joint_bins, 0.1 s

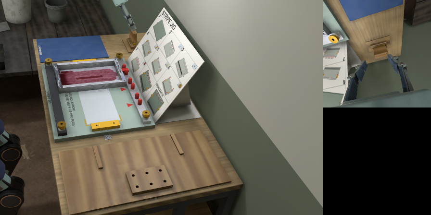R joints -34 54 -8 66 -11 39 38, 699 313 140, 44 -1 -90, 0 100 -1, 76. Torso joints 393. Base. Camera 251 -1200 943, 31 71 -63, 94 -31 12

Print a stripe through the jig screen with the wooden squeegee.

126 133 126 122 127 128 130 141 128 128 128 128
